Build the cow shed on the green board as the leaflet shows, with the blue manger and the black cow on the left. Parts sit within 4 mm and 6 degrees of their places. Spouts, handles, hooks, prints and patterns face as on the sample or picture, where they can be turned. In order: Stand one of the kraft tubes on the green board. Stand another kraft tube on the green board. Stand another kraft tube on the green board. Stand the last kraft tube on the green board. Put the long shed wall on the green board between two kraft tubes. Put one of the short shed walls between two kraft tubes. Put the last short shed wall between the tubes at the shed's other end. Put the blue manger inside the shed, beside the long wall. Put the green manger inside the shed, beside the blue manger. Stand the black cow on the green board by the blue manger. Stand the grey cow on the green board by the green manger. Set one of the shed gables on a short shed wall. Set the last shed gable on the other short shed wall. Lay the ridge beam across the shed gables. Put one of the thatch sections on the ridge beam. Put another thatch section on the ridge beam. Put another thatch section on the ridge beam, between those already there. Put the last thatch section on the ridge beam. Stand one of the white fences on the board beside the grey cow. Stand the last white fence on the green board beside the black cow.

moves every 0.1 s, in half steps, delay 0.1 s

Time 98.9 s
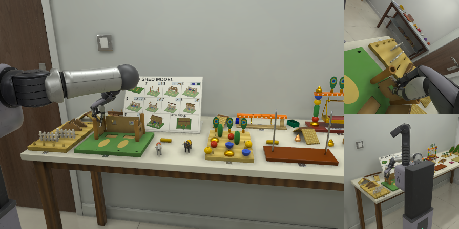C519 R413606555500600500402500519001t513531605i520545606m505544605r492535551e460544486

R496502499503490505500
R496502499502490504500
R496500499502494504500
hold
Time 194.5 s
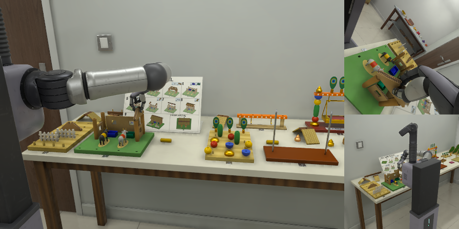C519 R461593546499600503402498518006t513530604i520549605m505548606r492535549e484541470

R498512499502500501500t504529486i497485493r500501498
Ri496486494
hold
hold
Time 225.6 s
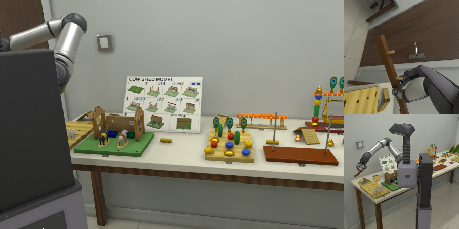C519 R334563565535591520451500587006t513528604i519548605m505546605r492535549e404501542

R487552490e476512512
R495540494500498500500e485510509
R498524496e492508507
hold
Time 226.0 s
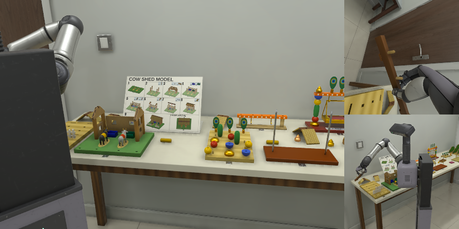C519 R333570564535591521449500586006t513528604i519548605m505546605r492535549e400502543

hold
hold
hold
B499500495
B498500485
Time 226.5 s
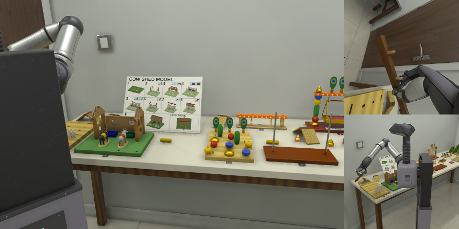C519 R333570564535591521450500586006t513528604i519548605m505546605r492535549e401503543

B497500474
Rt498507498i500499500 B496500463
B495500453
B495500445
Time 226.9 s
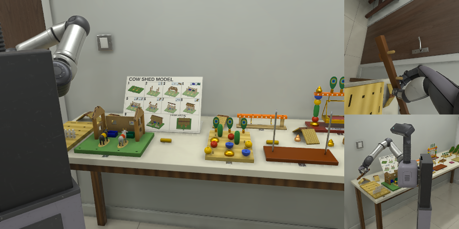C519 R347570567537591517459500591006t512529604i520548605m505546605r492535549e412503539

B494500438
B493499431
B492499425
B491500422
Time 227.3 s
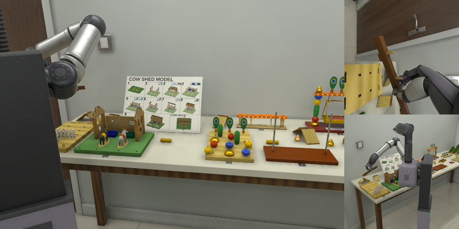C519 R373570569540591509478500598006t512529604i520548605m505546605r492535549e431503528

B491500420
B491500419
B492500420
B492500423
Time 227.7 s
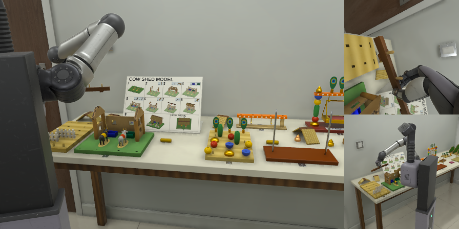C519 R404570563541591499502500600006t512529604i520548605m505546605r492535549e451503510

B492500427
B492500432
Rt500507498i500498499 B493500438
B495500446
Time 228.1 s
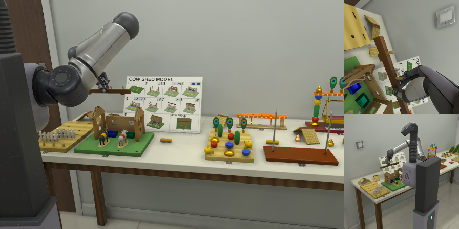C519 R429570552540591491522500598006t512529604i520548605m505546605r492535549e464503491

B496500455
B496500465
B497499475
B499500486
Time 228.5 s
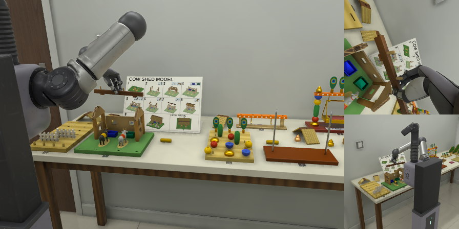C519 R441570545538591487533500595006t512529604i520548605m505546605r492535549e470503480

hold
hold
hold
hold
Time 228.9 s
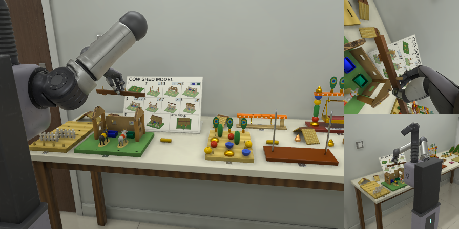C519 R442570545538591486533500594006t512529604i520548605m505546605r492535549e470503479

hold
R488508509500492500500
R477520520500486500500
R467540530500478500500
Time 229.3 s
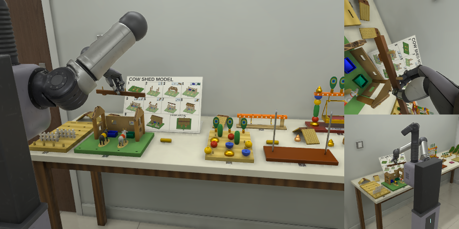C519 R441572546539591488530500595006t512529604i520548605m505546605r492535549e469503480

R465554531500476500500
R474558523500482500500
R486552512
R495534503
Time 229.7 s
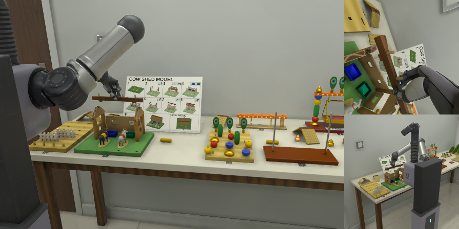C519 R437581550540591492520500598006t512529604i520548605m505546605r492535549e467506486

hold
hold
hold
hold
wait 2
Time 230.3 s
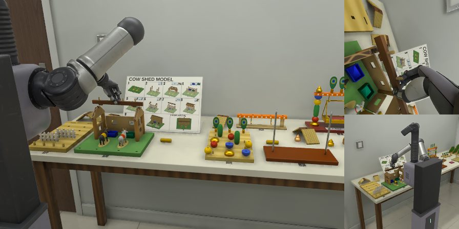C519 R437583550540591492520500598006t512529604i520548605m505546605r492535549e466507487

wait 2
R497502500498494499500
R496508502496490499500t501507498
R498510503494488501500
R498510503494490501500e509512502
R498506503
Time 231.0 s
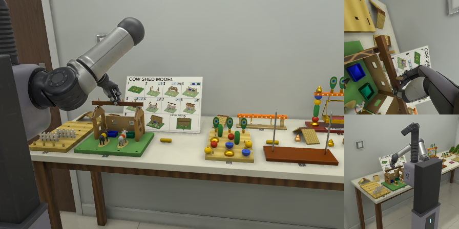C519 R437584551540591492515502599006t513529604i520548605m505546605r492535549e467508487

hold
hold
hold
hold
hold
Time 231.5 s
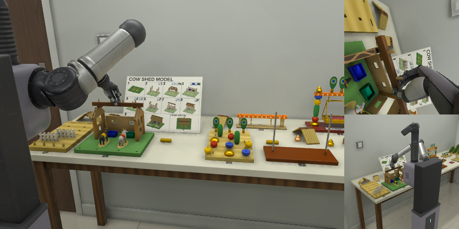C519 R437585551540591492513503599006t513529604i520548605m505546605r492535549e467508488

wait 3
R498500499499496502500
R500502497498494503500
hold
R500504497499496502500
R498504499
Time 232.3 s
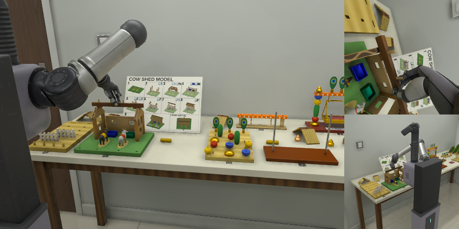C519 R437585551539592492510505599006t513529604i520548605m505546605r492535549e469509487

R497508500
R497508500
R498510499
hold
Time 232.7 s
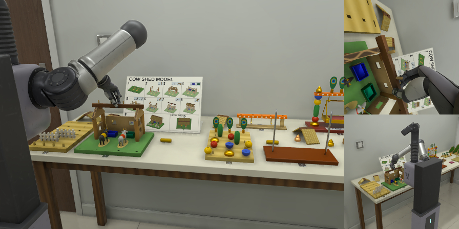C519 R437587551539592492510505599006t513529604i520548605m505546605r492535549e469509487

hold
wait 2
R497504500t500514496i499495499m499493497
R497510500t501524490i498490497m499488494
R498514499t502529486i497486495m499485492r500500499
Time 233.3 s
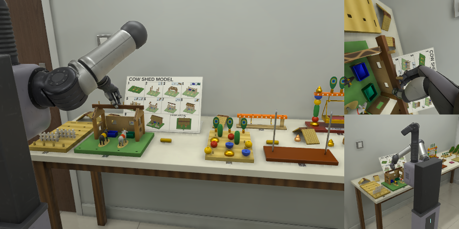C519 R437588551539592492510505599005t513529604i520548605m505546605r492535549e468510488

R498514499i497486494m499484491r499501499
Rt503529485r499501498
R498512499498500499500
hold
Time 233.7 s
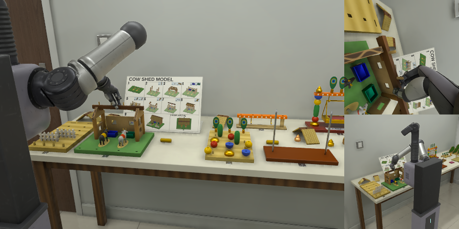C519 R437589551539592493510504599003t512530604i518547605m504546605r491536548e468510488

R501510498
hold
R501510498
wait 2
Rt501515494i500493497m500492496
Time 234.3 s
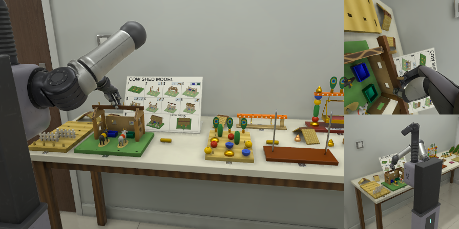C519 R437589551540592493510504599004t512530604i518547605m504546605r491536547e468510488

Rt500499500i500499500m500499500
Rt500499500i500502500m500501500
Rt500498500i499503500m500503500
Rt500498500i500504500m500504500
Rt501493500i500508500m500509500r500499502
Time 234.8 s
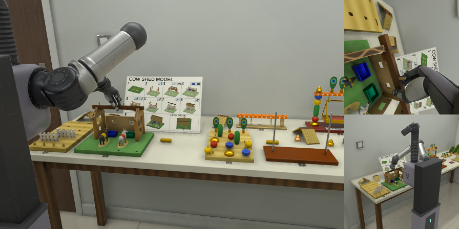C519 R437590551539592492510505599009t512527604i518549605m504548605r491536547e468511489

Ri501507500m500509500r500498505
Ri501505500m501507500r501498506
Rr501499505
Ri501501500r500500504
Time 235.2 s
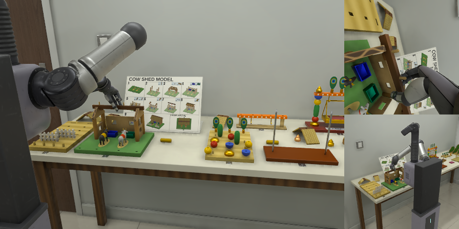C519 R437590551539592492510505599023t512521604i519557605m505557605r491534552e468511489

hold
hold
Rt500501500
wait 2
R501480498502506501500
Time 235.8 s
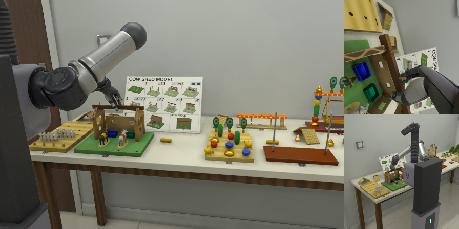C519 R437590551539592492510505599024t513521604i520557605m505558605r491534555e468511489

R506460499504512501500
R514448498508522503500
R520450498511532506500t500495500i500505500m500505500
R527458498514538508500t500487500i500513500m500513500e511494483
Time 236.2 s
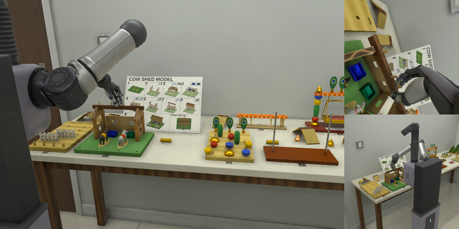C519 R439584551537593491520502598025t513521604i520558605m505559605r491534555e469508486

R528466499514542508500t500479500i500521500m500520500e510498487
R528472499514544508500m500517500
R528476499514544508500m500510500
R528480499515544507500
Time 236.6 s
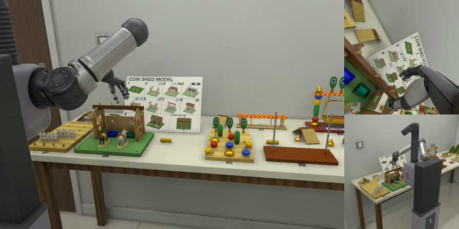C519 R444579551530595491543495590065t512501605i520578605m505578605r491534555e470507484

R528482497515544507500
R530484498515544507500
R528484499514542508500
R527486498515542509500e506506495
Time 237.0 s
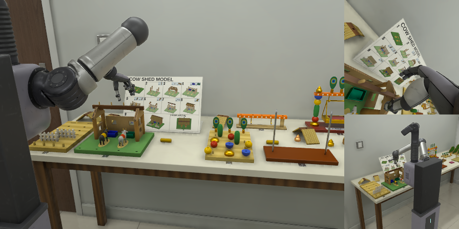C519 R449576550523597492565491575067t512500604i520579605m505579605r491534555e470507483

R527486498515542507500e507506498
R528488497515544507500
R528488497514544508500
R528490497514544508500
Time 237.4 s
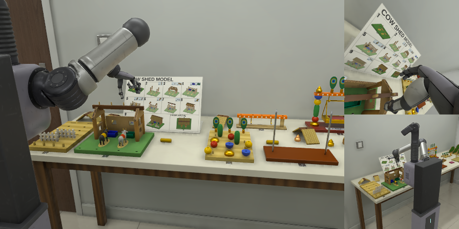C519 R453574550517599496582489556067t512500604i520579605m505579605r491534555e471508483

R528490497514544508500
R528490497515542507500
R528490499515544507500
R527490498517542508500e507508498
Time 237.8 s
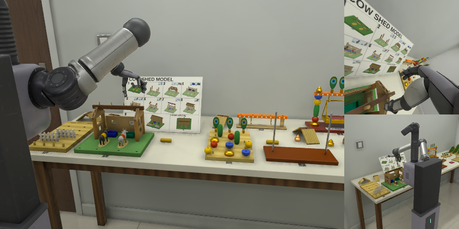C519 R458573550511599500594489533067t512500604i520579605m505579605r491534555e472508482

R527490498515544509500e507510498
R528490497514542508500e508508496
R528488497514544508500e504506498
R528490497515544507500e504504498
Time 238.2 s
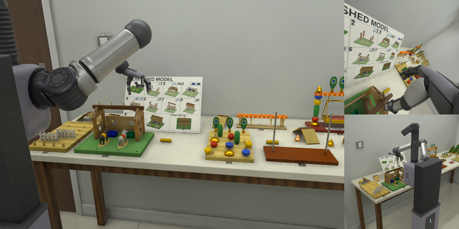C519 R463571550507600507599493507067t512500604i520579605m505579605r491534555e473509482

R525490497515544507500e506506499
R525490497514542508500
R522490497512538507500
R520492498511530506500
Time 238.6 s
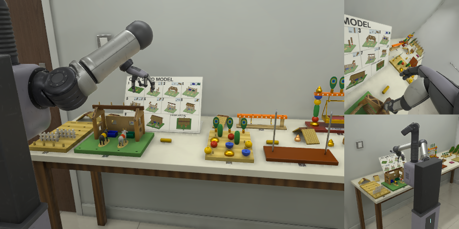C519 R468570550505599514598498482067t512500604i520579605m505579605r491534555e474510481

R514494498508522503500
R507496498506514502500
hold
hold
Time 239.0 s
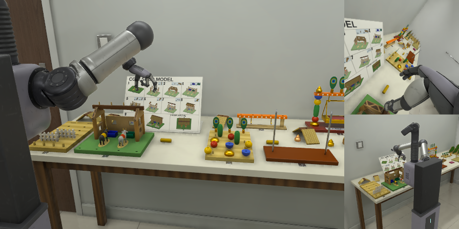C519 R470569550505598517596500472067t512500604i520579605m505579605r491534555e474510481

hold
hold
B501501504
B505504515
B511508531
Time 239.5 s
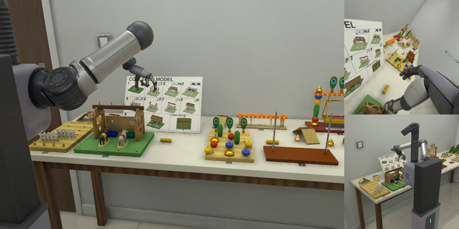C519 R469569550504598517596500473067t512500604i520579605m505579605r491534555e473510484

B517511546
B520515558
B523517566
B524518570
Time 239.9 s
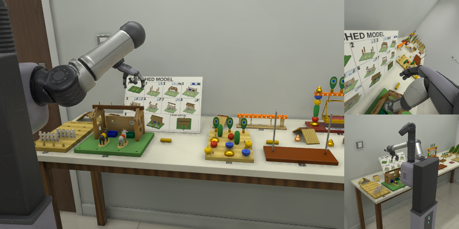C519 R447569570502598518599500487067t512500604i520579605m505579605r491534555e459510507

B524518570
B522518566
B520515558
B516511546
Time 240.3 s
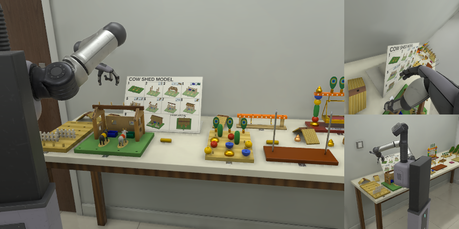C519 R413569592499598518600500507067t512500604i520579605m505579605r491534555e438510531

R501498496500500500500 B510507531
R504498495 B504504515
hold
hold
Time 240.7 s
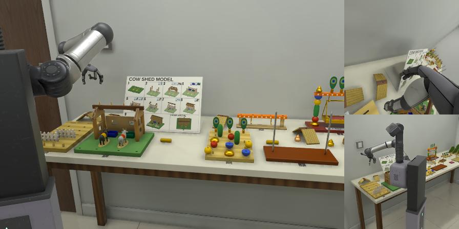C519 R398569598497598517599500515067t512500604i520579605m505579605r491534555e431510537

hold
hold
hold
hold
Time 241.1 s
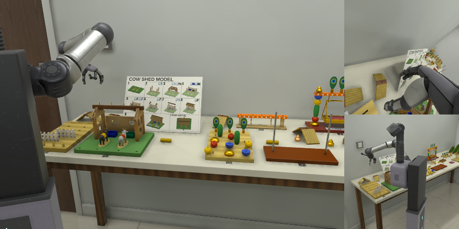C519 R399569598497598517599500515067t512500604i520579605m505579605r491534555e431510537

hold
R506510502500506500500
R513526505500516500500
R524546511500526500500
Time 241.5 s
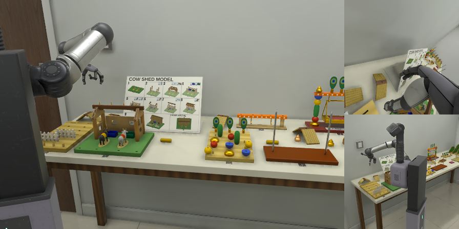C519 R400571598498598517599500512067t512500604i520579605m505579605r491534555e431511538

R530560516500534500500
R536570518500538500500
R541574519500542500500e485544529
R541576519501544498500e482548529
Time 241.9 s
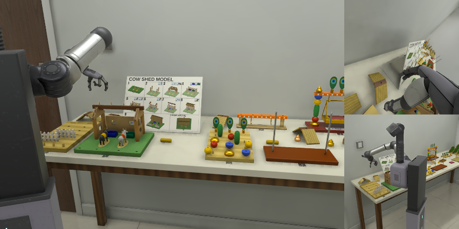C519 R406582601501599517600500491067t512500604i520579605m505579605r491534555e428516542

R542576520501544498500e481550528
R541578519501544498500e478554528
R541576519500542500500
R539574518500540500500
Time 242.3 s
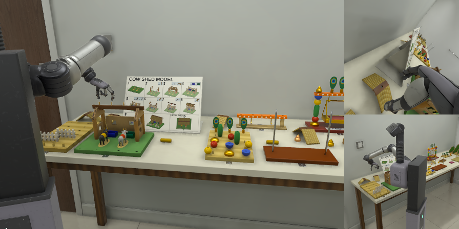C519 R413595605506599516594500466067t512500604i520579605m505579605r491534555e425525547

R535568517500536500500
R524558511503526500500
R512546507
R504528501
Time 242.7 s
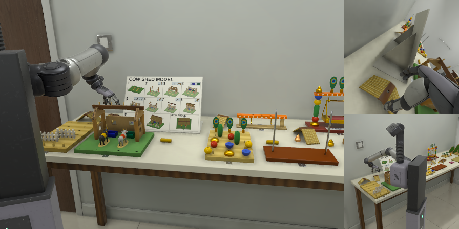C519 R418606608509598515587500451067t512500604i520579605m505579605r491534555e421532550

hold
R500504497500500500500
hold
R498498499
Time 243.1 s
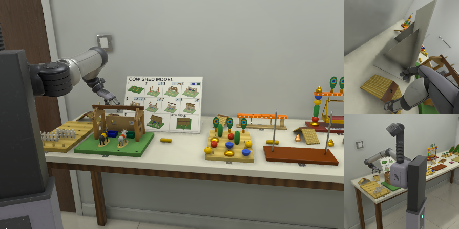C519 R418608608509598515587500450067t512500604i520579605m505579605r491534555e420534550

hold
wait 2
R498518496
R498538496
R498548496
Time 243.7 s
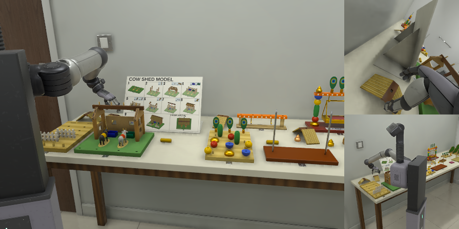C519 R418610607509598515587500450067t512500604i520579605m505579605r491534555e420535550

R498544499
R498526499
hold
R498502499500500500500
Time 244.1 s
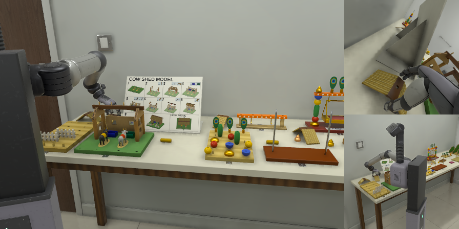C519 R418616608509598515587500450067t512500604i520579605m505579605r491534555e418538551

Rt500505500i500495500m500496500
Rt500506500i500494500m500495500
Rt500506500m500495500
Rt500505500i500494500m500495500
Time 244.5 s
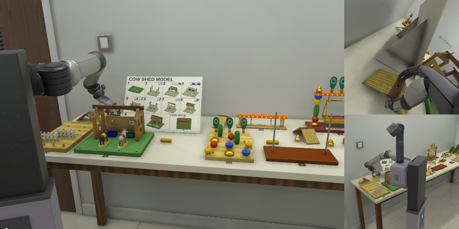C519 R418617608509598515587500450057t513505604i520574605m505575605r491534555e418538551

Rt500505500i500495500m500495500
Rt500505500i500495500m500495500
Rt500501500i500499500m501500500
Rt500505500i500498500m500499500
Rt500508500i500497500m500498500r500500498
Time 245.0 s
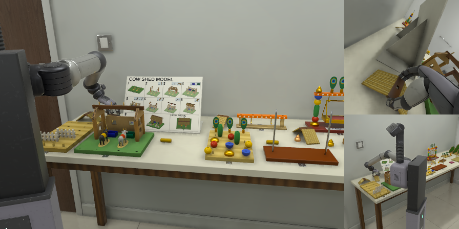C519 R418617608509598515587500450053t512506604i520571605m506572605r491534555e418538551

Rm500497499
Ri500496500m500496499r500500498
Rt501507500r500500498
Rr500500498
hold
Rr500500498
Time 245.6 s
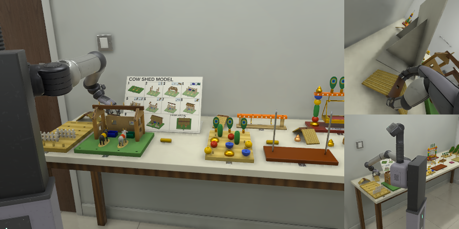C519 R418617608509598515587500450052t513507604i520571605m505571605r491534552e418538551

R500486497e506496499
R500468497e514488495
R498438499r500501498
R497410498
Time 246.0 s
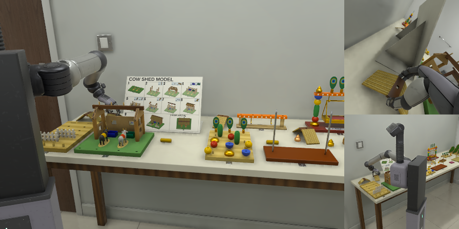C519 R418612608509598515587500450052t513507604i520571605m505571605r491534550e420536551

R497388498
R498374496e519438482
R498368496
R499366494e506428477
